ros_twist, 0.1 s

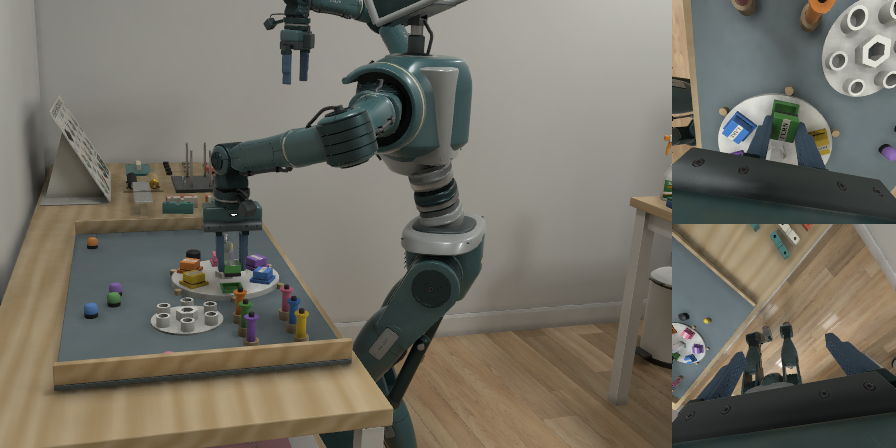R 378 -174 389, 0 0 -100, 0 -100 0, 110. L 278 414 76, -1 0 -100, 84 55 0, 31. Base. Camera -329 1688 557, 29 -92 -27, -95 -31 4

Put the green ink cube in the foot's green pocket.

right_twist: {linear: {x: 0.000, y: 0.000, z: 0.000}, angular: {x: 0.00, y: 0.00, z: 0.00}}
right_gripper: {position: 0.110}
left_twist: {linear: {x: -0.002, y: 0.002, z: -0.045}, angular: {x: 0.02, y: -0.03, z: 0.03}}
left_gripper: {position: 0.022}
cmd_vel: {linear: {x: 0.000, y: 0.000}, angular: {z: 0.00}}
